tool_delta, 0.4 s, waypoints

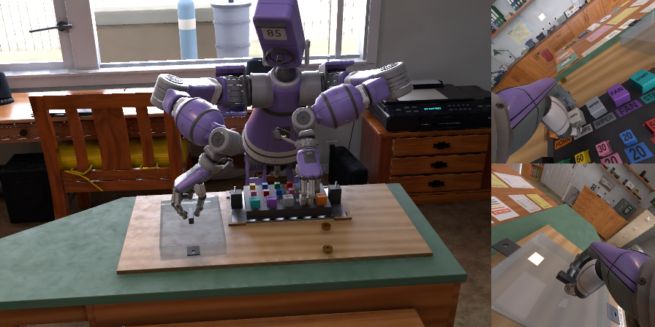R -167 708 1255, -1 100 1, -99 0 -13, 16, tips 15 31 124, 24 63 125, 6 62 125, -10 40 66. L 154 716 1340, 0 100 -1, -12 1 99, 27, tips 14 -23 124, 23 -65 126, 7 -66 125, -10 -43 55. Base. Camera 1633, -1 41 91, 100 2 0

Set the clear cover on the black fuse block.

R500500504500500500484t500504499i500494500m500495499r500500500 L480483438500500500509t501503500i500493500m500494500r500503507 B500500500
